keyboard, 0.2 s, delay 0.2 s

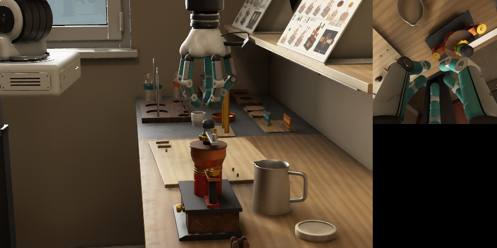R 39 236 1269, 1 100 -1, -99 1 -14, 36, tips 0 -26 147, 25 -8 146, 15 21 147, -15 21 146, -24 -8 146. Base. Camera 488, 0 22 97, 100 1 0

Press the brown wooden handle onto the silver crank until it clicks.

> a3 f13 w53 q8
